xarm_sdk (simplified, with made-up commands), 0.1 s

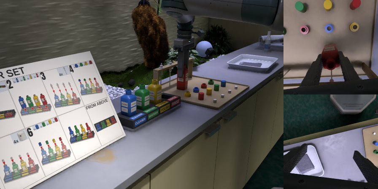R 481 -261 309, 0 0 -100, 14 99 0, 128. L 628 224 83, 0 0 -100, -34 94 0, 42. Base. Camera -354 1265 458, 74 -60 -32, -63 -78 1
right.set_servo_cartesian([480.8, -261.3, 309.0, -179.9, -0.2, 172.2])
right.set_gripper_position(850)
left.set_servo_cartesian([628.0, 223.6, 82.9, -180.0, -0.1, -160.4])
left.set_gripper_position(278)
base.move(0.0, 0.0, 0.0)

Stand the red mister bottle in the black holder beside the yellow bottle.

left.set_servo_cartesian([627.6, 223.3, 92.9, -180.0, -0.1, -160.3])
left.set_gripper_position(212)
base.move(-0.1, 0.1, 0.0)
